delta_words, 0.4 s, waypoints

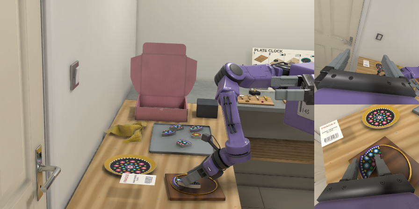R 136 680 1451, -70 64 31, 40 0 92, 49. L 347 302 1248, -99 7 12, 11 -12 99, 94. Camera 742, 1 28 96, 100 -4 0

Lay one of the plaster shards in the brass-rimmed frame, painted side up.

R right 1 down 5 near 5 cw 1 close 10 L away 1 tipaway 0
